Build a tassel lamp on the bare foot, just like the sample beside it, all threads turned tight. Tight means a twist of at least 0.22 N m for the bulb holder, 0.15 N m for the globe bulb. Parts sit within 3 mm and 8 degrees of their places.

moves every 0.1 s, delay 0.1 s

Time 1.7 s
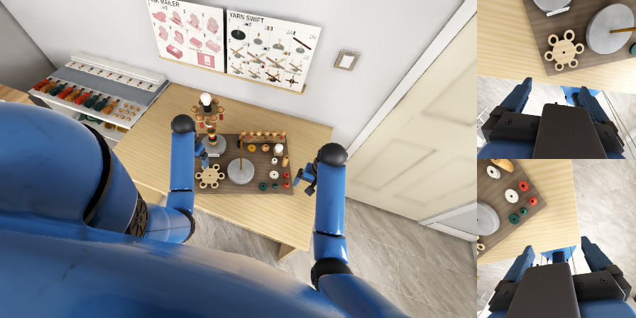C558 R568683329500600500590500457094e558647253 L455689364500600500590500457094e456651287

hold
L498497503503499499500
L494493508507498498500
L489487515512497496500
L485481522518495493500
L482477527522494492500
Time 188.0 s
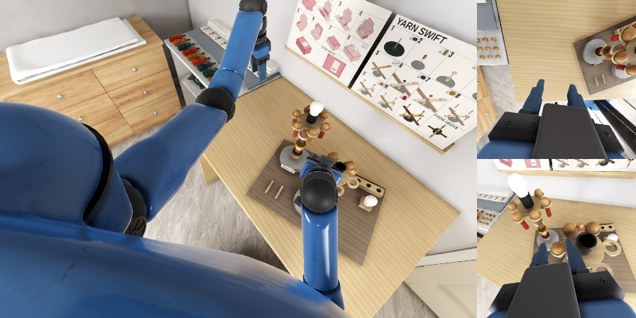C558 R567633332536558573590500456042e553653231 L521624422516598507539500408048e486594347

R532466512496490502500
R537468517495489501500
R538470518495489501500
R540479519496488501500
R542490519496486501500
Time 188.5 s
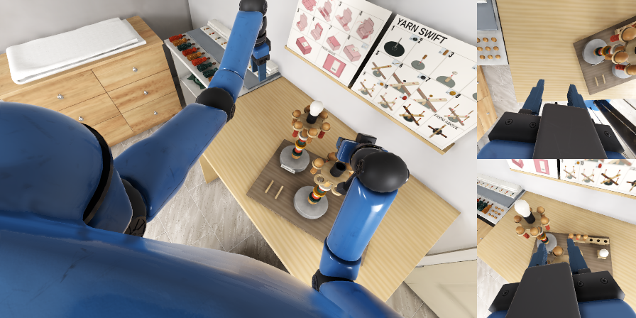C558 R584617339521565573596499473042e564646255 L521624421516599507539500408048e486594347

R540509517497485501500
R536526516498486501500
R529539514499487500500
R522545512499488500500
R519549511499489500500
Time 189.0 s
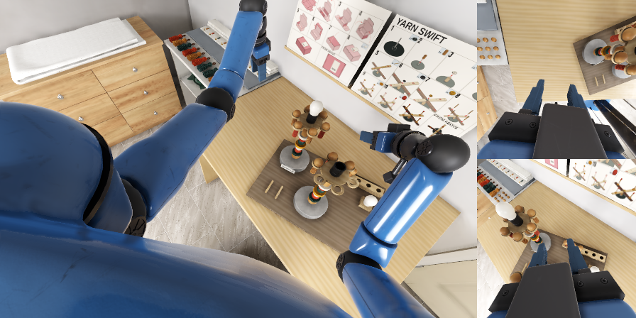C558 R604629348500568573600500500042e575644255 L521624422516599507539500408048e485594347

R519549510499490500500
R519549510500490499500
R520549510500490499500
R520549510499490500500
R520549510499490500500
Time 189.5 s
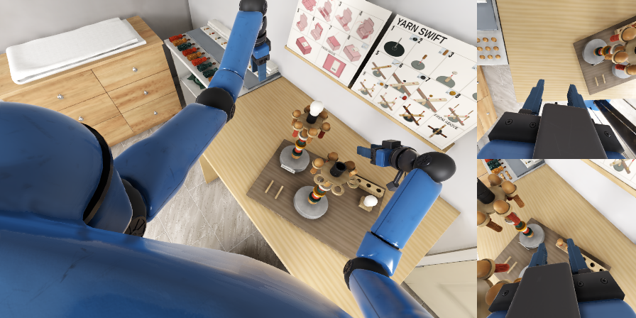C558 R615655354486569571598500520042e580643254 L521624422516598507539500408048e486594347

R519550510499490499500
R518548510499490499500
R516541508499491499500
R512532506499493499500
R507522504499496500500
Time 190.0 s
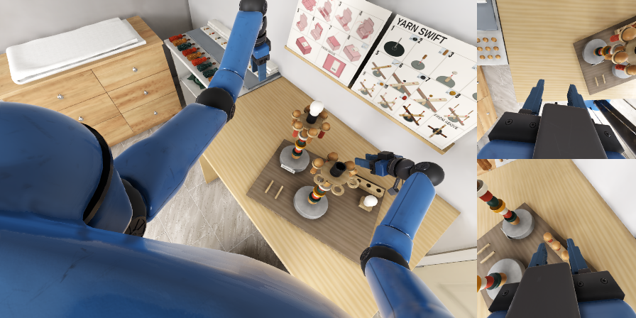C558 R626680359473570566592500539042e589636260 L521624421516599507539500408048e485594347

R504513502499498500500
hold
hold
R499500500
hold
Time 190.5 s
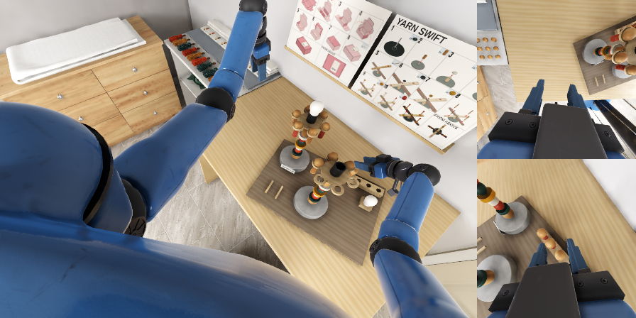C558 R628684360471571565591500540042e591634262 L521624422516599507539500408048e486594347

hold
hold
R500508500
R500518499500499500500
R500525499
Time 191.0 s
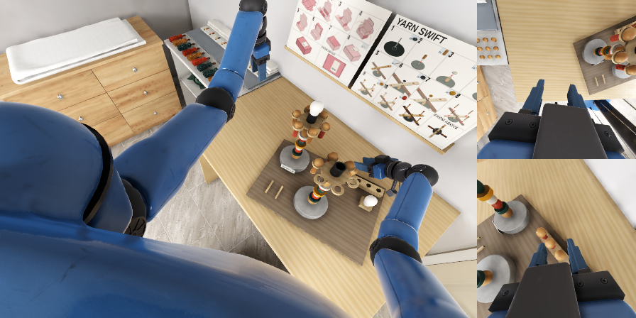C558 R628689360471571564591500541042e592633263 L521624422516598507539500408048e486594347

R500527500
R499525500
R500518500
R500509499
hold
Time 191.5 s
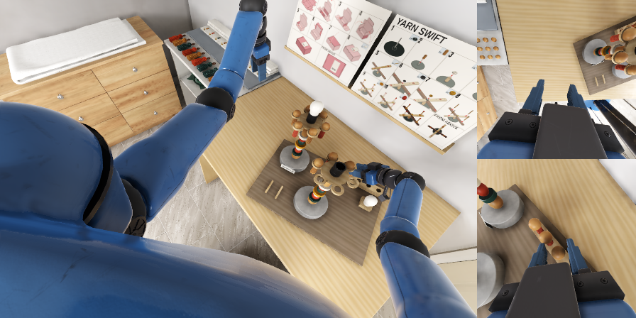C558 R627699360471571564591500541042e594630266 L521624421516599507539500408048e485594347

hold
R500499500500500500460
R500500500500500500460
R500500500500500500460
hold
R500499500500500500468
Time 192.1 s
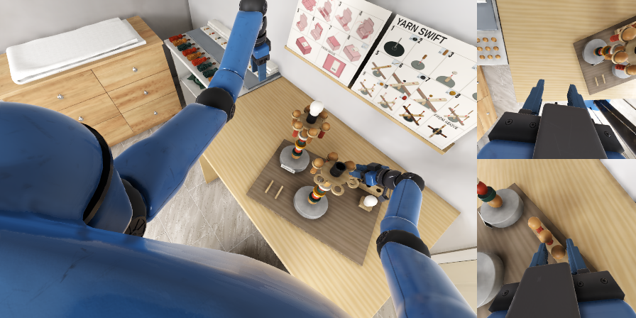C558 R627699360471571564591500541028e595630266 L521624421516599507539500408048e486594347

hold
hold
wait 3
R500491500
R499481499
R494472495
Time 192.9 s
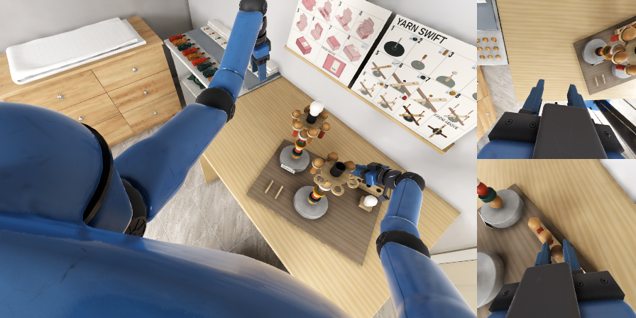C558 R627695360471571564591500541027e593631264 L521624421516599507539500408048e485594347

R488467489500500500500
R480468481499499499500
R474472474
R472476472499499500500
R473479474499499500500
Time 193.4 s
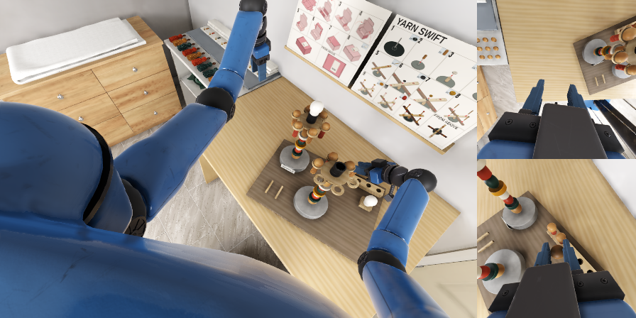C558 R618680351472572563591499541027e581643252 L521624422516599507539500408048e486594347

R479484481499499500500
R486489487
R493495494
R498499498
R500500500
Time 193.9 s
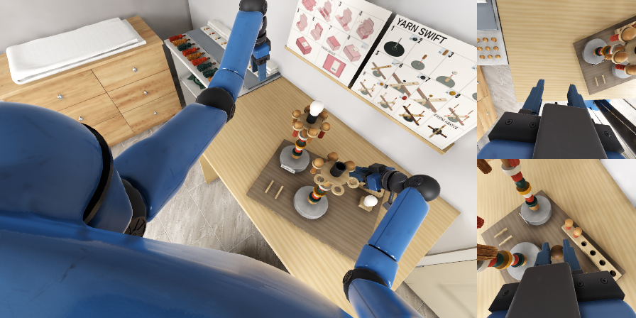C558 R610674343471573562591500542027e576647247 L521624422516599507539500408048e486594347

hold
R500499500
R500494500e501494501 L500494499e500495500
R500486500e501486501 L500486500e500486500
R500479500e501480501 L500479500e500480500
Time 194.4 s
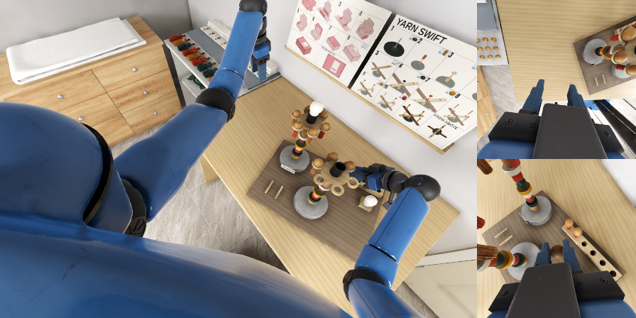C558 R610674343471573562591500542027e576645247 L521624421516599507539500408048e486592347

R500477499e500479501 L499477499e500479500
R499480499e500479500 L499479499e500480500
R500486499e500483500 L500486500e500485500
L500495500
hold
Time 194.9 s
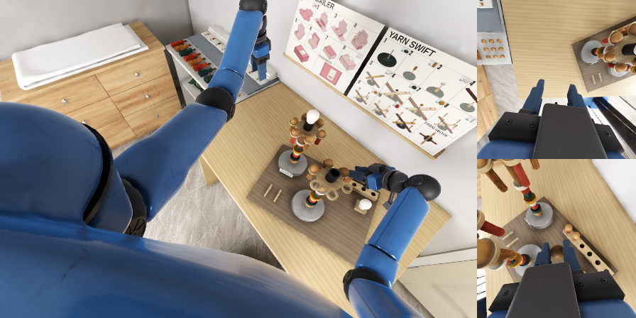C558 R610674343471573562591500542027e576647247 L521624422516598507539500408048e486594347

hold
hold
hold
R499490494499498500500
R498479488499497500500
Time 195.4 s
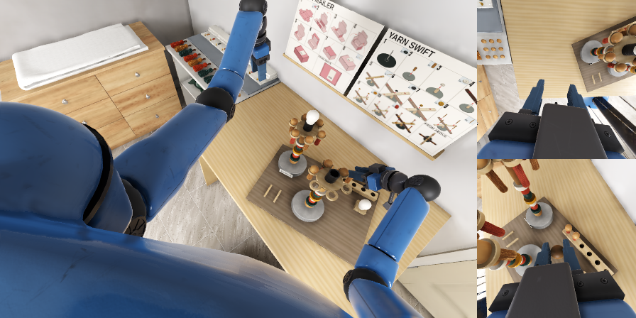C558 R610674343471573562590500543027e576647247 L521624421516599507539500408048e486594347

R497467482499497499500
R495458478499497500500
R491453478500499500500
R487451481501503501500
R482451485502509501500
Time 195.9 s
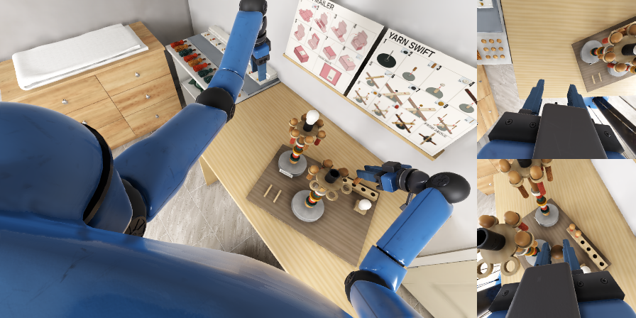C558 R606650332471574561590499544027e576647245 L521624422516599507539500408048e485594347

R477453488502513502500
R470459486502511502500
R465468481503506501500
R459486474502497501500
R457501471500490501500
